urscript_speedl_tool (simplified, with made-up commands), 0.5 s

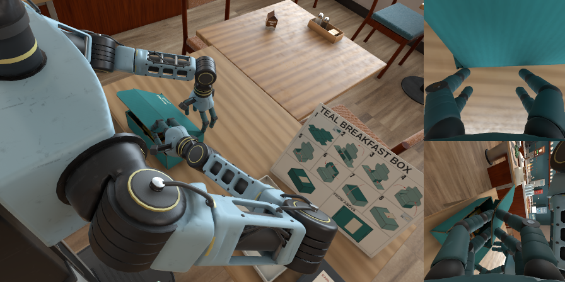R -76 692 542, -58 43 70, -5 -87 49, 0, tips 18 -5 129, 19 9 130, -19 6 130, -19 -7 131. L 46 802 694, 0 100 0, -64 0 77, 80, tips 18 48 131, 19 -48 131, -19 -48 131, -19 48 131. Base. Camera 899, 9 80 59, 99 -11 0

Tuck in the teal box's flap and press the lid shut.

right: speedl(in_tool([-0.015, -0.053, 0.024, -0.14, -0.52, -1.09]), a=5)
right: rq_move(255)
right: set_thumb([0.000, -0.002, 0.001])
right: set_index([0.000, 0.000, 0.000])
right: set_middle([0.000, 0.000, 0.000])
right: set_ring([0.000, 0.001, -0.002])
left: speedl(in_tool([0.001, 0.001, 0.001, 0.00, 0.00, 0.00]), a=5)
left: rq_move(74)
left: set_thumb([0.000, 0.000, 0.000])
left: set_index([0.000, 0.000, 0.000])
left: set_middle([0.000, 0.000, 0.000])
left: set_ring([0.000, 0.000, 0.000])
set_base([0.000, 0.000, 0.000])
